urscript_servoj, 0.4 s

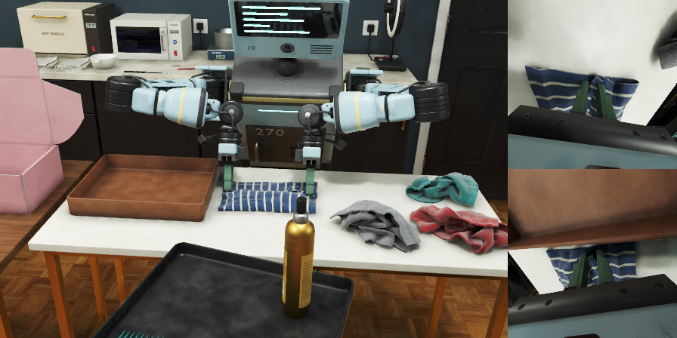R joints 141 43 -101 143 74 -84 11, 410 -151 821, 38 1 -93, -93 0 -38, 16. L joints 143 27 -102 136 77 -84 20, 410 82 821, 37 0 -93, 93 0 37, 15. Torso joints 261. Base. Camera 1674 38 1477, -90 -8 -43, -9 100 1
servoj([2.4608, 0.7500, -1.7701, 2.4888, 1.2857, -1.4649, 0.1896]) # right
rq_move(217) # right
servoj([2.4941, 0.4700, -1.7801, 2.3674, 1.3392, -1.4586, 0.3492]) # left
rq_move(220) # left
set_torso([0.261])
set_base([0.000, 0.000, 0.0000])

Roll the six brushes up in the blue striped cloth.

servoj([2.5048, 0.7496, -1.7431, 2.4601, 1.3961, -1.4634, 0.1479]) # right
rq_move(210) # right
servoj([2.5264, 0.4848, -1.7457, 2.3489, 1.4341, -1.4513, 0.3037]) # left
rq_move(211) # left
set_torso([0.262])
